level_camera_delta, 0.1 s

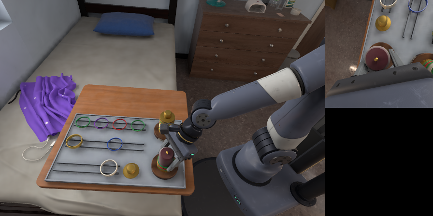R 52 572 284, -41 89 -20, -46 -1 89, 59. Base. Camera 644, 5 74 68, 100 -7 0

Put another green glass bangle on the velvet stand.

R500500500500500500494 B500500500
